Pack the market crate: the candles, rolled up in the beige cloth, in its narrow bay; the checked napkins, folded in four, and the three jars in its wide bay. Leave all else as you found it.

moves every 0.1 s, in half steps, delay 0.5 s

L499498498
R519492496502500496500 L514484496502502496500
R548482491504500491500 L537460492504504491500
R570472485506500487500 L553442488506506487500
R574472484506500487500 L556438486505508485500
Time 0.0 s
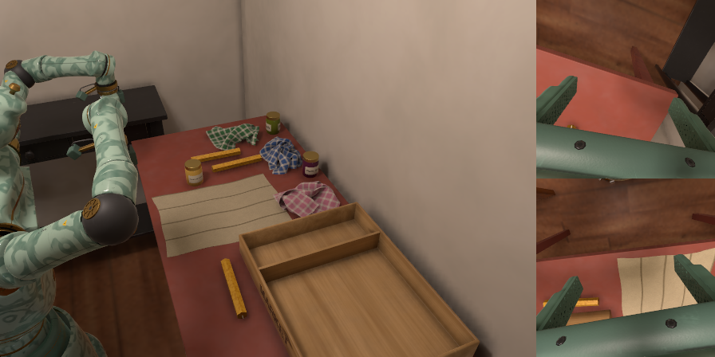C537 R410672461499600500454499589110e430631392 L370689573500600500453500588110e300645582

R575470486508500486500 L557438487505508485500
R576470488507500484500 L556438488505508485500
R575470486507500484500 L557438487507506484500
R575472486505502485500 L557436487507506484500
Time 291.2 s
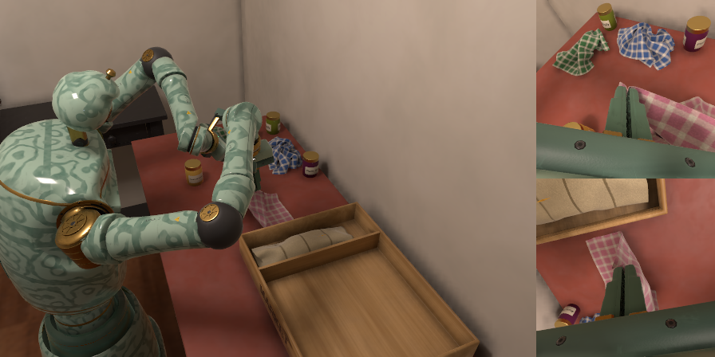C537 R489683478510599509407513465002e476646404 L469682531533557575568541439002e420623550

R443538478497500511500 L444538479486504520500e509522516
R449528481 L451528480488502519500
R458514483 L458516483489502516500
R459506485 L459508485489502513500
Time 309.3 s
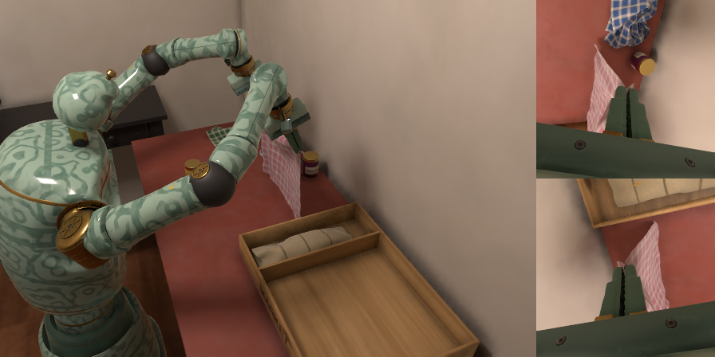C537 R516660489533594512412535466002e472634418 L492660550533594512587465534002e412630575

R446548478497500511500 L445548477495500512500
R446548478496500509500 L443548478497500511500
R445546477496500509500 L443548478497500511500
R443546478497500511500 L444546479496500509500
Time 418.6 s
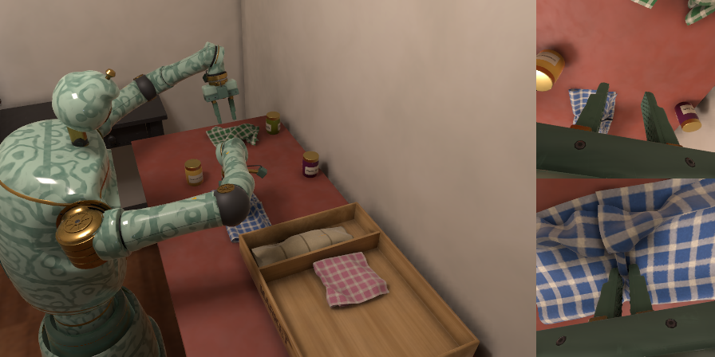C537 R474726507500600501537501407010e478660435 L464687579517596479593491536040e392667603

R500460500
R500458500
R500462500
R499474498
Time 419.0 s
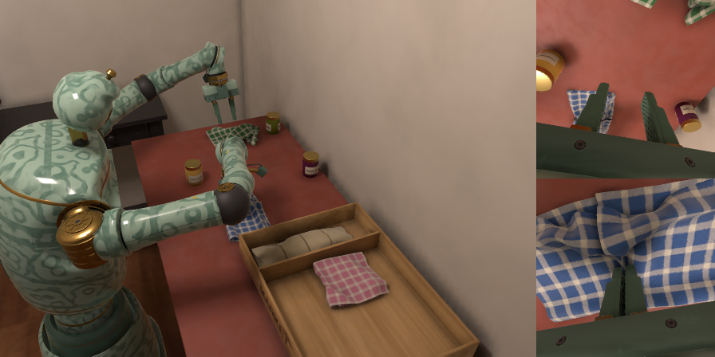C537 R474724507500600500538500407003e478658435 L464687579517596479593491536040e392667603

hold
hold
hold
hold
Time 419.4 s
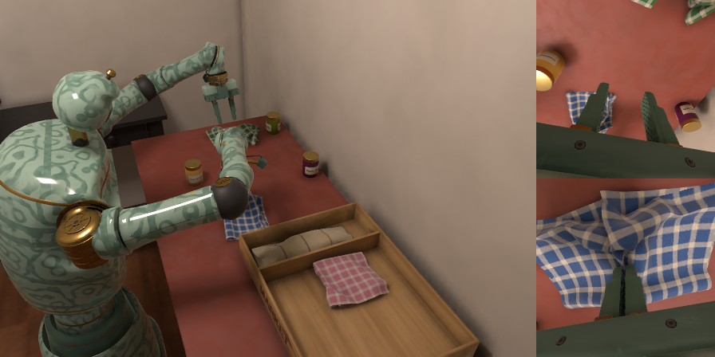C537 R474716507500600500538500407003e477653435 L464687579517596479593491536040e392667603

R498476501
R498450501
R500438500
R499440498
R499440498
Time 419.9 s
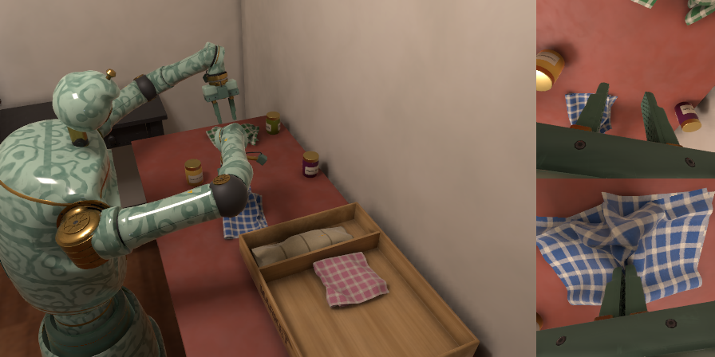C537 R474715506500600500538500407003e477652434 L464687579517596479593491536040e392667603

R497438499
R500438500
R500440500
R500440500500502500500
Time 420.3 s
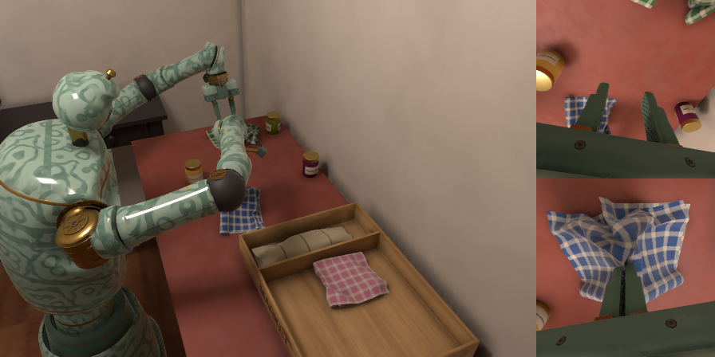C537 R474706507500600500538500407003e475646434 L464687579517596479593491536040e392667603

R497444499
R497462499
hold
hold
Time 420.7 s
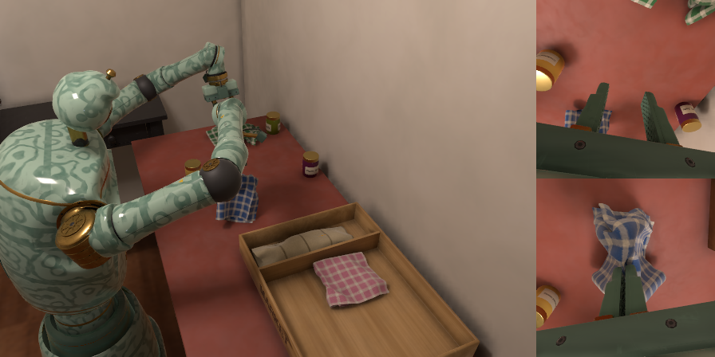C537 R474693507500600500538500407003e473639434 L464687579517596479593491536040e392667603

hold
hold
hold
hold
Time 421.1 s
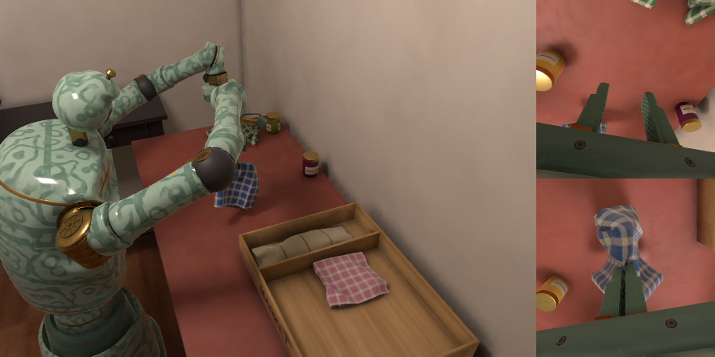C537 R474684507500600500537500407003e470634434 L464687579517596479593491536040e392667603

hold
hold
hold
hold
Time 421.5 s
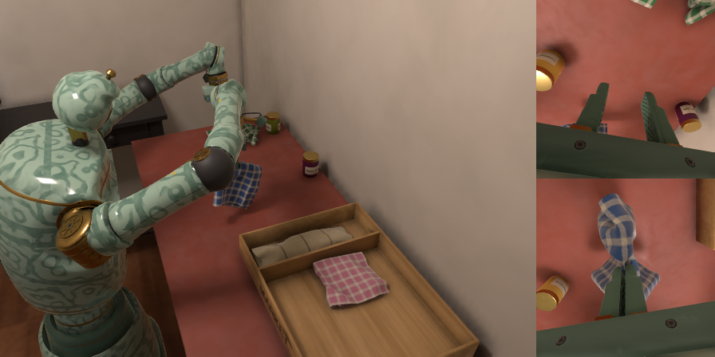C537 R474684507500600500537500407003e471634434 L464687579517596479593491536040e392667603

hold
hold
R502496496
R511480480
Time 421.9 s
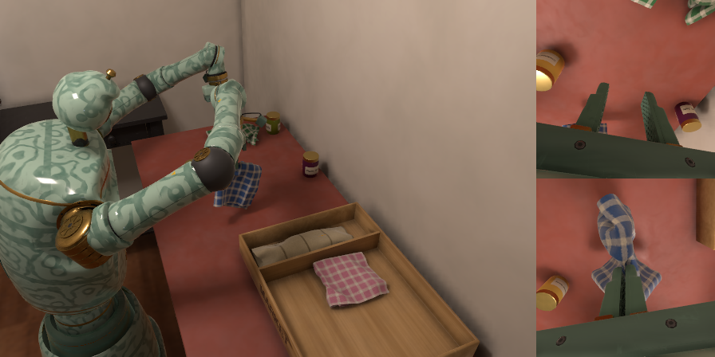C537 R474684507500600500537500407003e471634434 L464687579517596479593491536040e392667603

R522464462503502501500
R526454450505502501500
R526452450504502502500
R527452452504502502500
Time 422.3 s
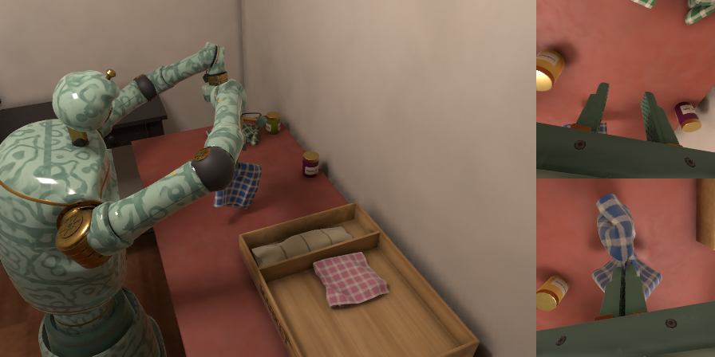C537 R474684507500600500537500407003e471634434 L464687579517596479593491536040e392667603

R528456449504502502500
R530472441504500502500
R534490431503500501500
R535500426503500501500
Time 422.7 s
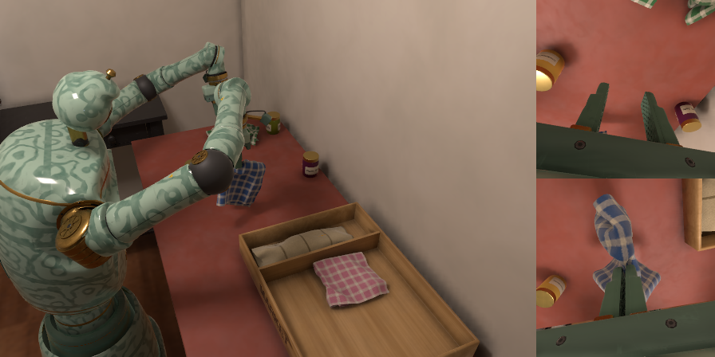C537 R478677499499600503536503407003e470631425 L464687578517596479593491536040e392667603

R534500427504500502500
R534498427
R535498426503500501500
R535498426503500501500
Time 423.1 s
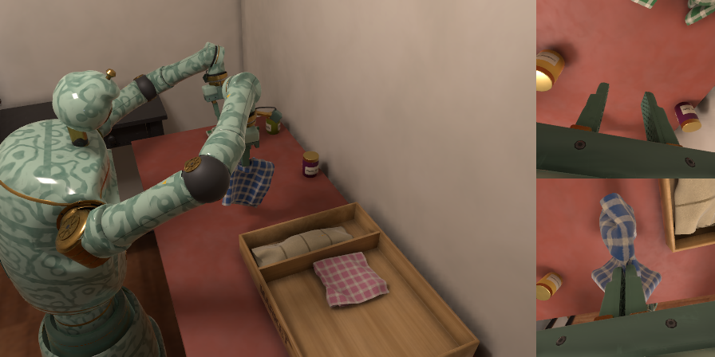C537 R484669488498600506536506407002e469629413 L464687579517596479593491536040e392667603

R535500426504500502500
R535500426
R534500427503500501500
R534498427503500501500
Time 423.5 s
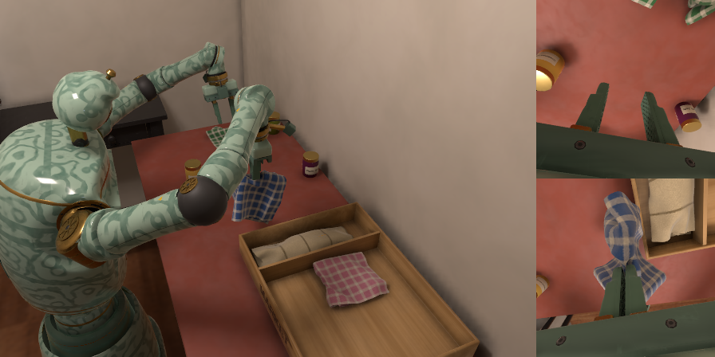C537 R491670474497600508536509407002e469631403 L464687578517596479593491536040e392667603

R536498428504500502500
R536498428
R534500427503502501500
R534498427503500501500
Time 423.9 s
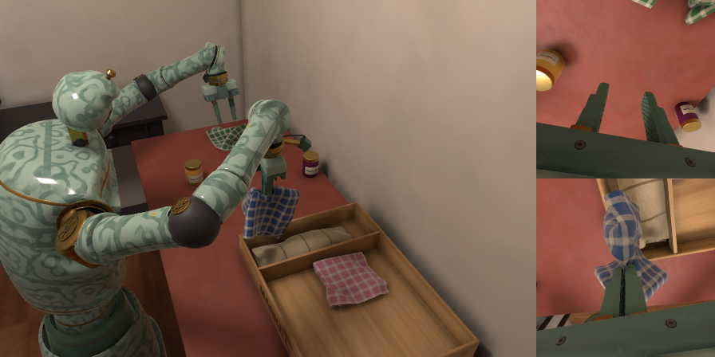C537 R499670459496599511536512407002e467634392 L464687578517596479593491536040e392667603

R533500430504500502500
R526510445
R518520459503500501500
R513524467
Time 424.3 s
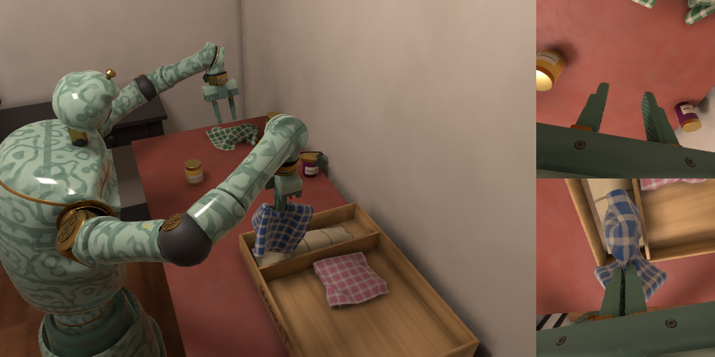C537 R507669442494599514536515408002e463636382 L464687578517596479593491536040e392667603

R512524470503500501500
R512524470
R511526471503500501500
R508532474503500501500
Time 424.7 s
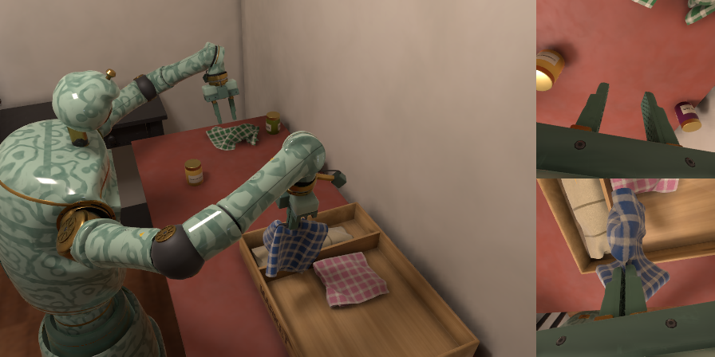C537 R513671429493598517535518408002e461639377 L464687578517596479593491536040e392667603

R505538481505500501500
R505544485
R505540485505500501500
R506528478505500501500
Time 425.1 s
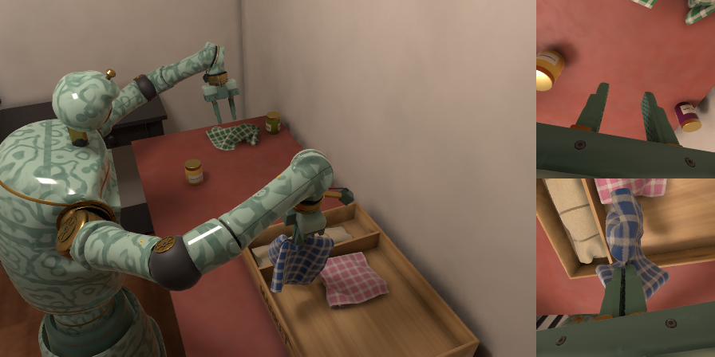C537 R516676423493598519535520408002e461642374 L464687579517596479593491536040e392667603

R508516470505500501500
R512510465504500502500
R512510465504500502500
R513510467504500502500
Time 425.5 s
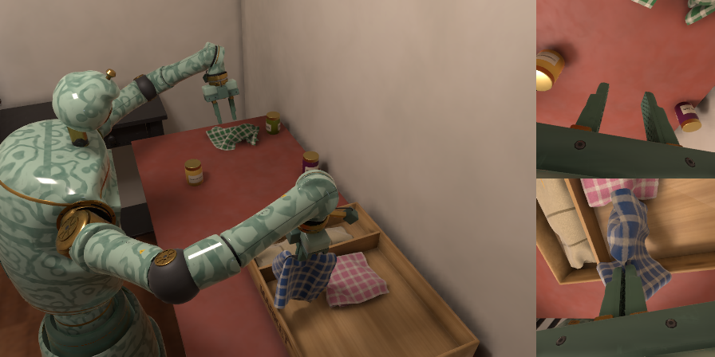C537 R518685419492597521535523409002e461647371 L464687578517596479593491536040e392667603

R510508466
R510508466503500501500
R511508468505500501500
R507506480
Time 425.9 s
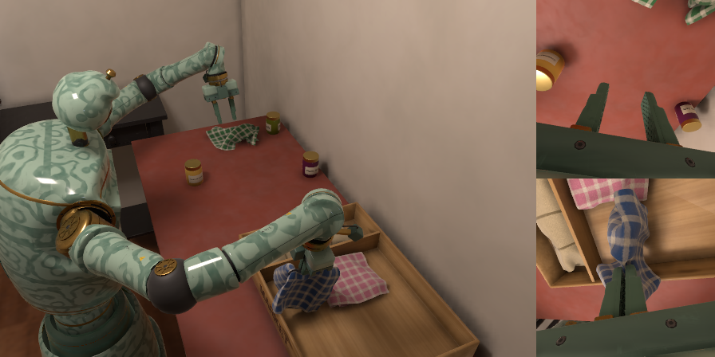C537 R520688413490596525534527410002e460649370 L464687578517596479593491536040e392667603

hold
hold
hold
hold
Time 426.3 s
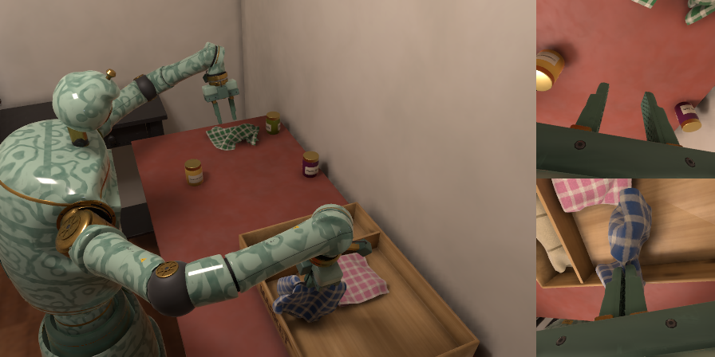C537 R522690406490596527534529411002e460650369 L464687578517596479593491536040e392667603

hold
hold
hold
hold
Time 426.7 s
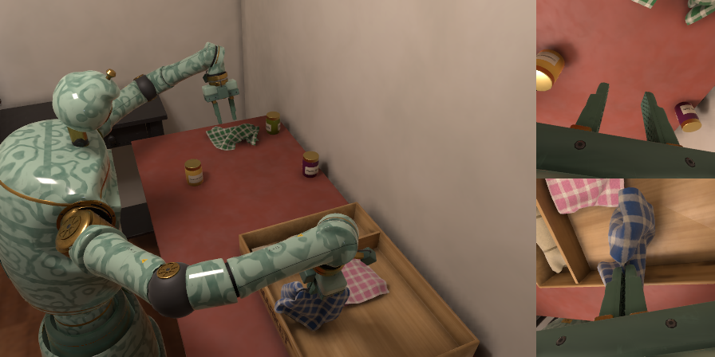C537 R523691404489595529534531411002e460651369 L464687579517596479593491536040e392667603

hold
hold
hold
hold
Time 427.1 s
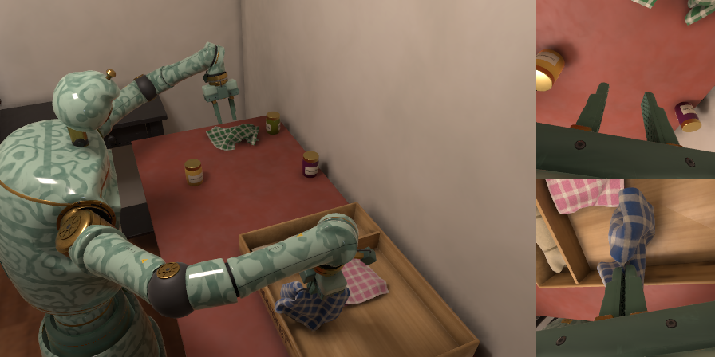C537 R523691404489595529534531411002e460651369 L464687578517596479593491536040e392667603

hold
R504502486
R508506474
R510508469
R511508471
R511508471
R511510471
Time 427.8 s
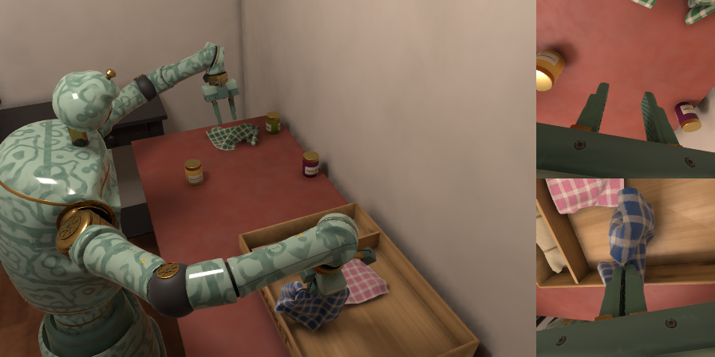C537 R523691404489595529534531411002e460651369 L464687578517596479593491536040e392667603

R511522468
R510534466501500497500
R512540465
R512540465501500497500
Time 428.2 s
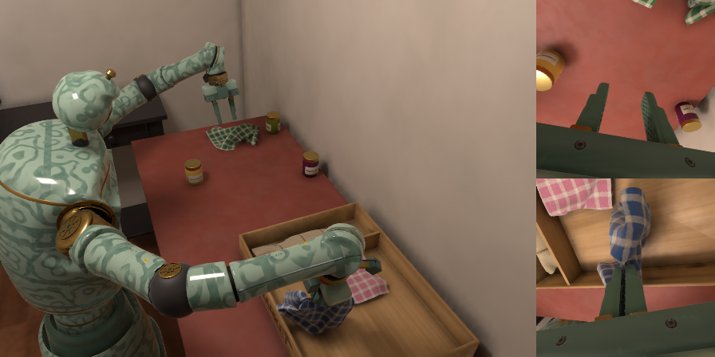C537 R526693398489595529534531411002e461651370 L464687578517596479593491536040e392667603

R510540466500500496500
R510540466500500496500
R511534468501500495500
R511530471
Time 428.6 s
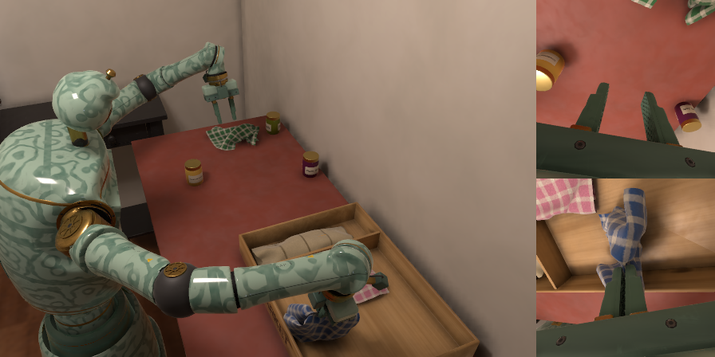C537 R528698391490595529534531411002e462654370 L464687579517596479593491536040e392667603

R511528471500500496500
R510528473498500497500
R510528473497500495500
R509528472499500494500
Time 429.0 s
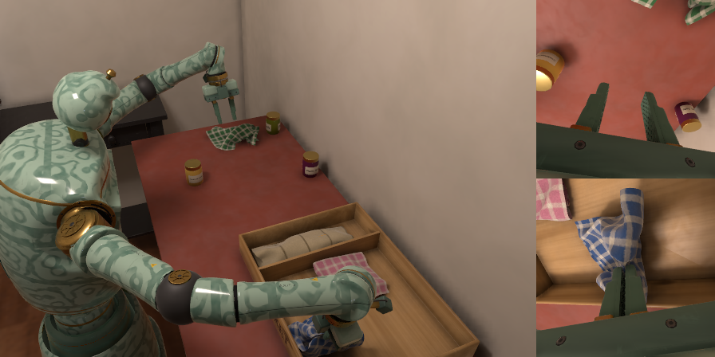C537 R531707384492595530535531411002e463658370 L464687578517596479593491536040e392667603

R510528469
R510526473500500496500
R507516484
R501506495
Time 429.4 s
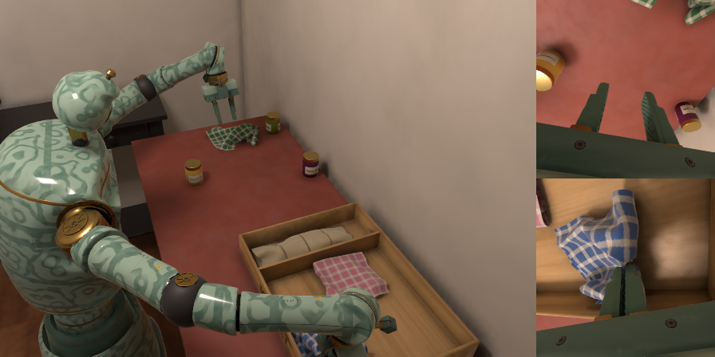C537 R533713378495595529536529411002e464661372 L464687578517596479593491536040e392667603

hold
R497498499
hold
hold
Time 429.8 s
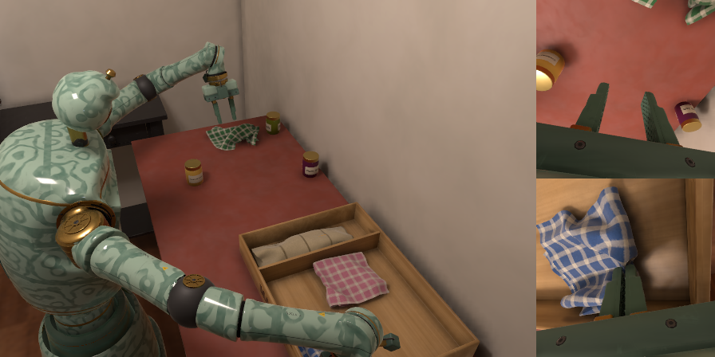C537 R535719373497596529537528411002e466664373 L464687578517596479593491536040e392667603

R504494502498500497500
R512488505497502495500
R515484505496502493500
R516484507495500491500
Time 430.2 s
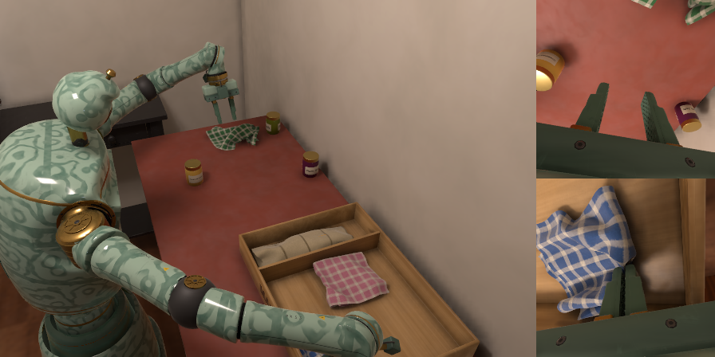C537 R535719372498596529537527411002e466664373 L464687578517596479593491536040e392667603

R517490506495500491500
R519496505496500493500
R521502504494500494500
R522502501493502492500
R515504498
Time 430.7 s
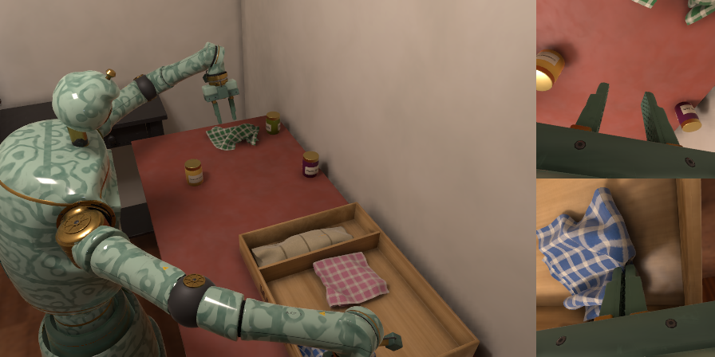C537 R538717373502596526537524410002e465663373 L464687579517596479593491536040e392667603

R507508496
R504512495
R503512494
R502506496
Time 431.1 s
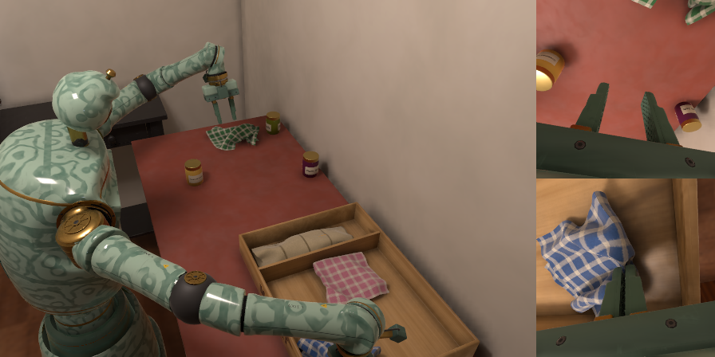C537 R542717374506597523538519409002e467663375 L464687579517596479593491536040e392667603

hold
hold
hold
R500500493500500500519
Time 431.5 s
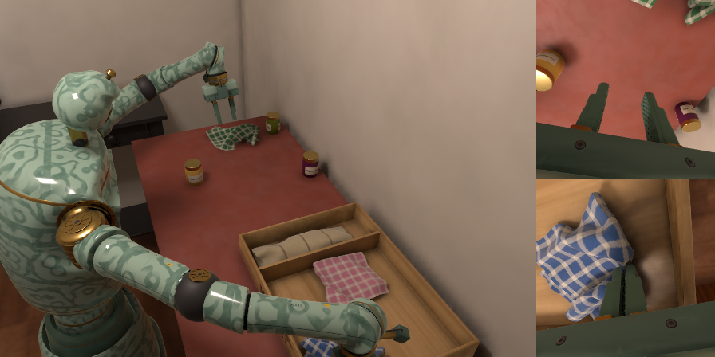C537 R544719374508597521537517409002e468664377 L464687578517596479593491536040e392667603

R503498489
R505494485497500499500
R505486488494500497500
R504474491491502496500
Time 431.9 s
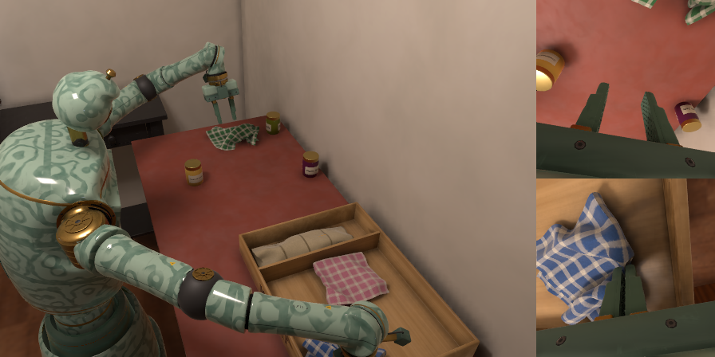C537 R544720373508597521537517409002e469665378 L464687578517596479593491536040e392667603

R501460495491502496500
R502452499491502496500
R501450502491502496500
R497446515492500498500
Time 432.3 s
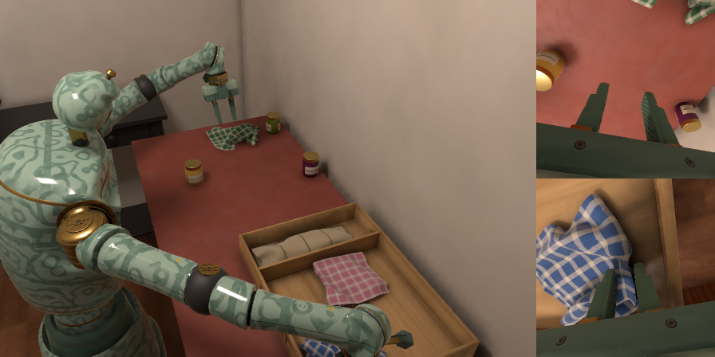C537 R545719371509598520537515409021e471665381 L464687579517596479593491536040e392667603

R494442529494500501500
R490438538495500503500
R489438541495500503500
R490440538
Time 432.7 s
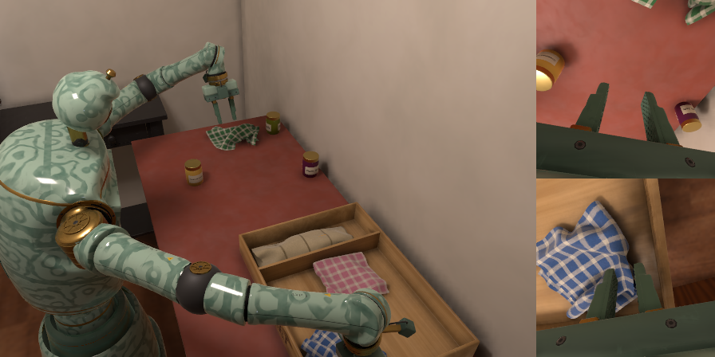C537 R546710370512598513536508407021e468659378 L464687579517596479593491536040e392667603

R490440538497502502500
R489440541495502503500
R489438541495500503500
R491438540495500503500
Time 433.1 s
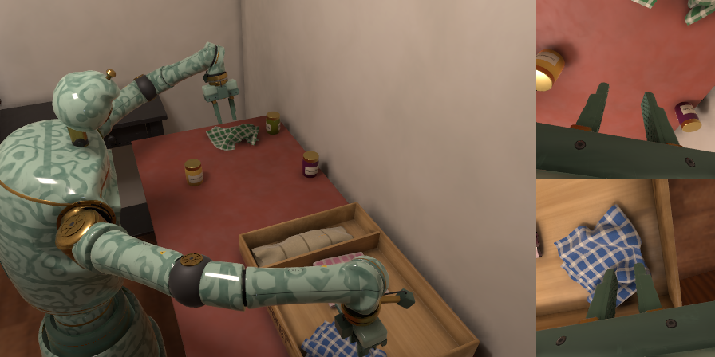C537 R544698377511599509537504407021e466652377 L464687579517596479593491536040e392667603

R492442537
R494464525497500502500
R495486507
R497498499500500500500
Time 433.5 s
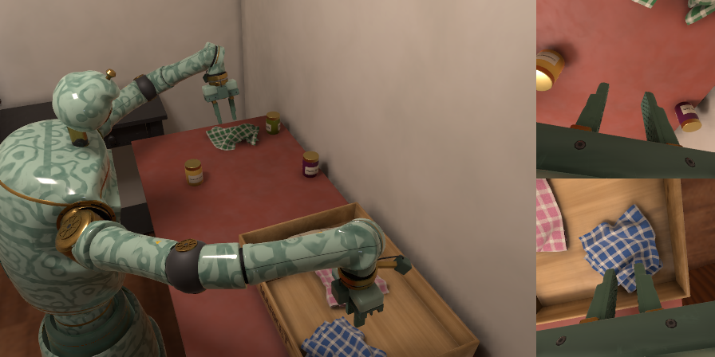C537 R542685386509599505536502407021e466645380 L464687579517596479593491536040e392667603

R499500498
hold
R500500500500502500538 L498500504500502500493
R506506506506514499500 L493506520503514498500
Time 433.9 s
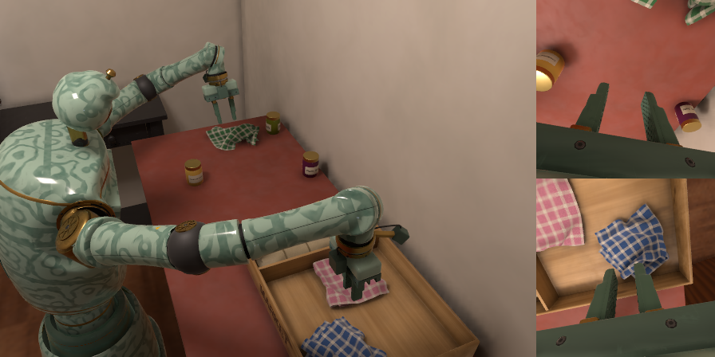C537 R541677391508600503536500407021e467641385 L464687579517596479593491536040e392667603

R511514510512526497500 L486512539508528498497
R514518513516534495500 L481514551511534498500
R514516513516534495500 L482514552512534500500
R514516513516534495500 L481516551512534500500
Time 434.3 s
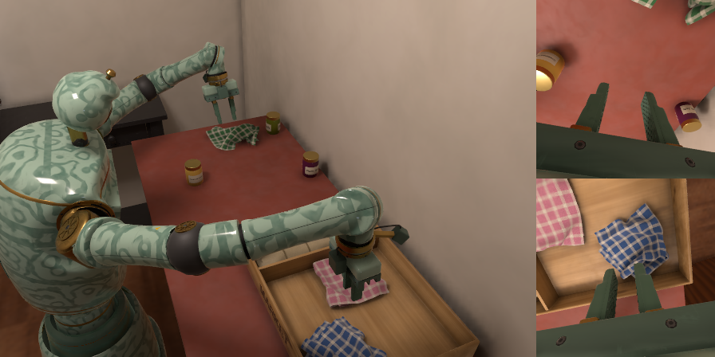C537 R541678391508600503535500406039e467641384 L464687579517596479593491535036e392667603

R514516513516534495500 L483516550509534499500
R516516511516534495500e498510489 L484516551509536499500
R516514511516534495500 L482516552511536498500e487500505
R515516514516534495500 L482514552511534498500e485496506
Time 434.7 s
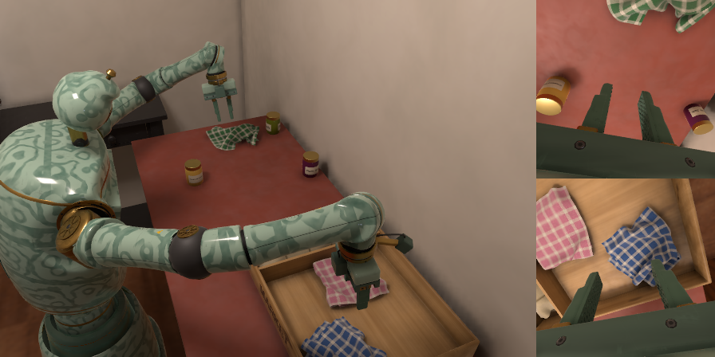C537 R544681393512599511515509402059e467644383 L461690588513597482598489513033e390669604

R514516513518534494500 L482514552511534498500e487500505
R517516509518534494500 L484516551512534500500e490504503
R518516510517532497500 L484516549512534500500e488506503
R517520513519530501500 L484518544509536499500e492508502
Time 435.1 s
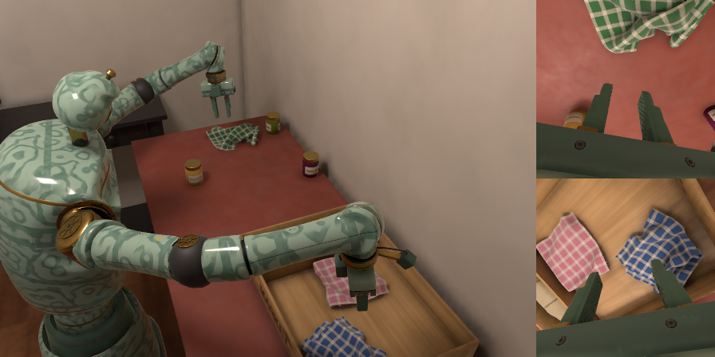C537 R548684396518597518491520402059e467647381 L458694599510598485598488487033e388671604

R515522514523528503500 L486522539507536500500e494514501
R515522514525526504500 L486526536507536500500e494514501
R516522516528524504500 L487526533505536501500e494510501
R518522515526524505500 L487524533505534501500
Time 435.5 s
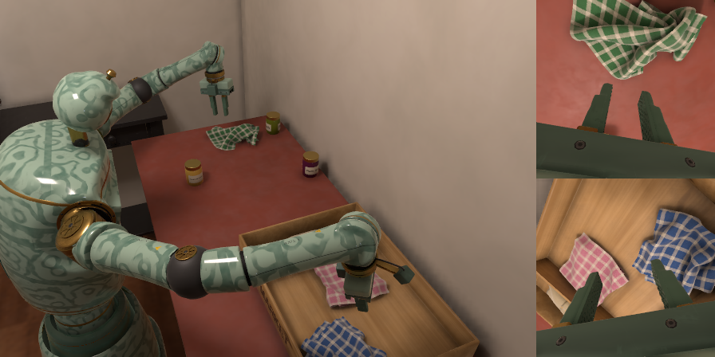C537 R551688398525594525468532411059e466651378 L455697609507599490592490462033e385671605

R518524515525526504500 L487524533505534501500
R518524515525526504500 L487524533505536501500
R515522514525526504500 L487526533505536501500
R517522513526526505500 L485526534507536500500
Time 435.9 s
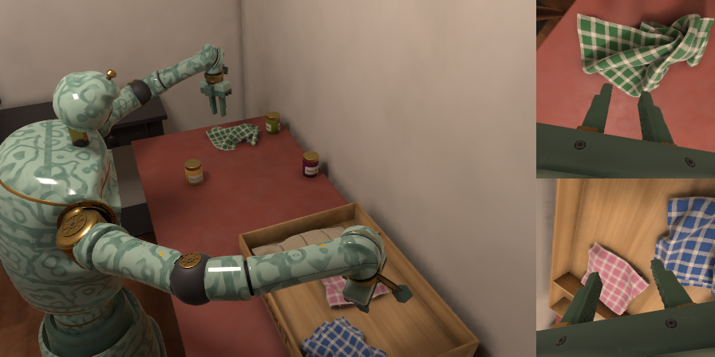C537 R555693401528589536451546426059e468655378 L452702617504600493579492439033e384673606

R517522513526524505500 L488526535507536500500
R517522513525524504500 L488524535505536501500
R517520513525524504500 L489522532505534501500
R511512507515516503500 L491514519504522500500
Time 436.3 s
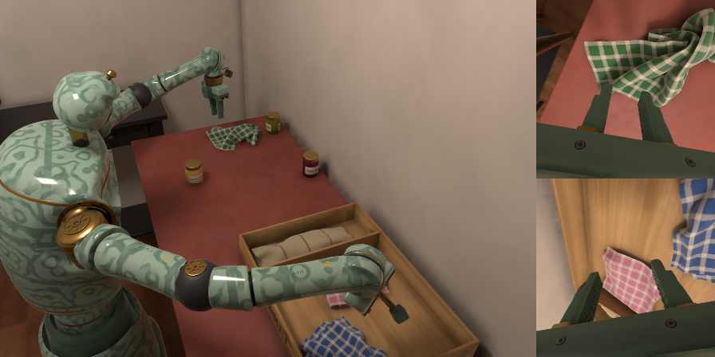C537 R559698404533583546437555445059e469660378 L449708624501600495561496421033e384677605

L495504507
hold
hold
R499500498502500499500
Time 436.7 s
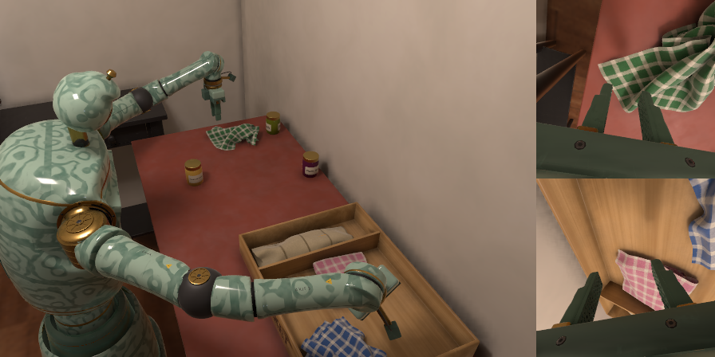C537 R563702407539575554427561468059e469665378 L447713631500600499539499408033e384681605

hold
R489484504498500504500 L498512501500504500500
R468456512494500513500 L499536503500510500500
R444434523493500520500 L498554504500514500500
